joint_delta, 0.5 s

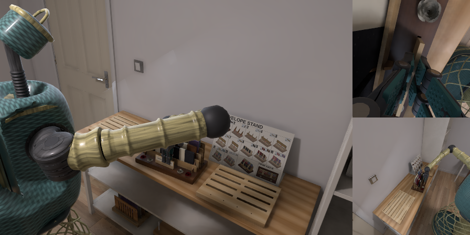R joints 104 34 56 113 -88 -60 -34, 653 -77 861, -1 4 -100, -95 -32 0, 5. Torso joints 683. Base. Camera -136 -992 1744, 61 65 -45, 74 -67 3

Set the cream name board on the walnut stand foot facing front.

R496500495497496506499495 B500500500
